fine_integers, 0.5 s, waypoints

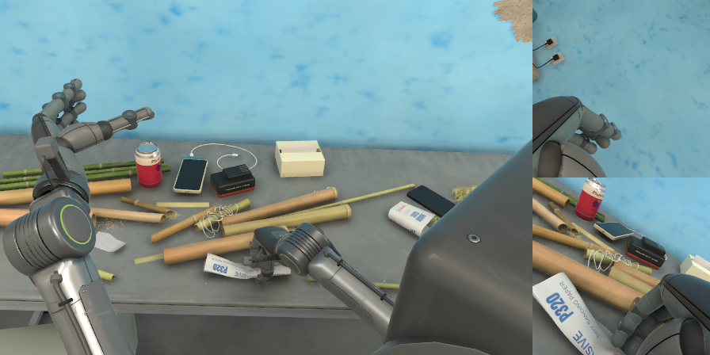R 625 -264 819, 20 2 -98, 82 -54 16, 25, tips 19 37 147, 25 79 148, 4 80 149, -15 77 145, -33 79 130. L 702 4 1292, 24 -96 15, -97 -24 0, 114, tips 18 13 147, 25 -124 148, 5 -124 149, -15 -125 145, -33 -123 122. Camera 75 338 1641, 55 -61 -57, -71 -70 5
62497,-26417,81937,26769,14560,2783,2520,1865,3652,14677,2464,7891,14842,438,8014,14883,-1456,7676,14470,-3314,7930,13007,70195,373,129172,12611,-9863,14672,11420,1790,1258,14702,2509,-12407,14843,473,-12448,14911,-1494,-12528,14466,-3342,-12296,12238

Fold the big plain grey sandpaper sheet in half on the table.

62848,-26803,81479,26309,14365,3100,4351,1801,2280,14793,2466,8482,14921,432,8386,14881,-1456,8482,14460,-3281,8729,13009,70279,333,129124,12610,-9866,14675,11420,1790,1258,14702,2509,-12407,14843,473,-12448,14911,-1495,-12528,14466,-3342,-12296,12239
